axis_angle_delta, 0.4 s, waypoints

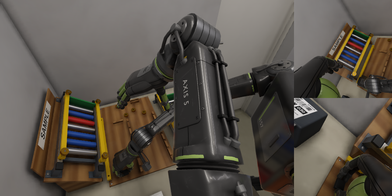R 571 139 24, 0 0 -100, 80 61 0, 20, tips 15 29 124, 24 64 126, 6 65 125, -10 40 65, -21 39 58. L 455 93 460, 0 0 -100, -100 0 0, 96, tips 15 12 123, 21 -106 124, 4 -106 125, -13 -107 122, -28 -104 102. Base. Camera 337 381 782, 26 -67 -70, -95 -31 -6

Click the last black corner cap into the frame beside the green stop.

right position: -1.1 -0.9 1.9; gripper: 0.4; thumb: 0.2 2.2 -0.8; index: -0.2 -1.3 -0.4; middle: 0.0 -1.1 -0.4; ring: 0.0 0.0 -0.4; little: 0.1 0.1 -0.4
left position: 0.0 0.0 0.0
base: 0.0 0.0 0.0
